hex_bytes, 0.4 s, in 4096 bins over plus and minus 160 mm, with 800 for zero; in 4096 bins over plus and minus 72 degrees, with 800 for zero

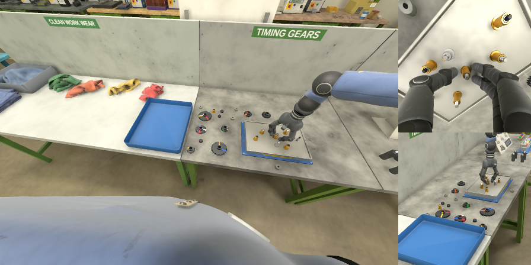R 462 653 448, -3 100 4, -57 -5 82, 29, tips 0 -26 176, 15 25 178, -15 27 178. Base. Camera 707, 0 81 58, 100 1 0

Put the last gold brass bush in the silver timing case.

80181874A800800800CC88008008008007EA8008007ED7FA800800800
